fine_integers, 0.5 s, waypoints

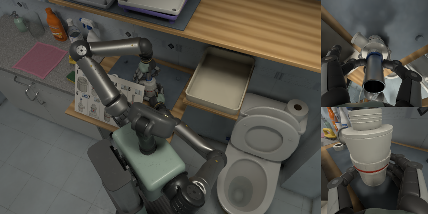R 332 445 47, 25 94 -22, 97 -26 2, 61, tips 0 -44 145, 23 37 146, 0 34 146, -23 34 146. L 327 452 153, 0 0 -100, 97 -24 0, 33, tips 0 26 129, 23 -82 143, 0 -24 131, -23 -82 143. Base. Camera -128 -430 1339, 28 48 -83, 83 -56 -4
33165,44543,4656,-15724,-12271,-12788,6074,0,-4427,14469,2303,3727,14639,0,3417,14639,-2303,3383,14629,32689,45241,15297,24670,19398,29,3260,0,2613,12916,2303,-8219,14330,0,-2418,13053,-2303,-8220,14298,0,0,0

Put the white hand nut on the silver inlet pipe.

33147,44554,4670,-15712,-12273,-12805,4538,0,-1526,13871,2303,1879,14307,0,2016,14359,-2303,1984,14335,32687,45257,15300,24671,19401,34,12423,0,7266,14598,2303,-7438,14720,0,-7051,14739,-2303,-7424,14656,0,9,-2
